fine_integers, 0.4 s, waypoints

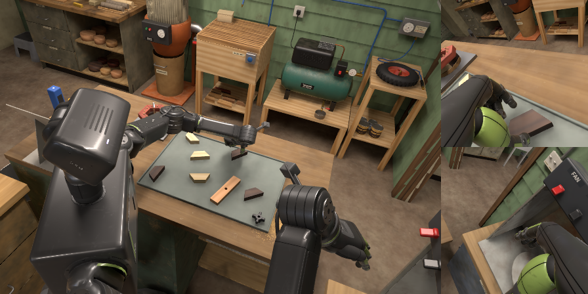R 490 -198 430, 0 0 -100, 100 0 0, 96, tips 15 -12 123, 21 106 124, 4 106 125, -13 107 122, -28 104 102. L 520 526 59, 19 13 -97, 36 -93 -5, 27, tips 15 -18 124, 15 -76 126, 6 -43 74, -10 -40 66, -21 -39 60. Base. Camera 185 -458 991, 18 72 -67, 98 -19 7
48983,-19810,42980,-22210,-22203,27,9600,1493,-1202,12307,2112,10563,12424,394,10632,12533,-1255,10667,12163,-2815,10435,10223,51952,52607,5865,-29781,-5531,-3253,2699,1502,-1755,12447,1469,-7587,12564,637,-4322,7376,-973,-4048,6568,-2142,-3901,5976,0,0,0

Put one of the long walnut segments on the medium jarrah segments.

49021,-19844,42958,-22204,-22196,45,9600,1492,-1200,12307,2112,10562,12425,393,10631,12533,-1256,10666,12164,-2816,10434,10224,51623,52578,3355,-29823,-5390,-3252,2717,1510,-1736,12447,1464,-7590,12562,633,-4347,7353,-979,-4014,6531,-2072,-3857,5980,3,1,-3
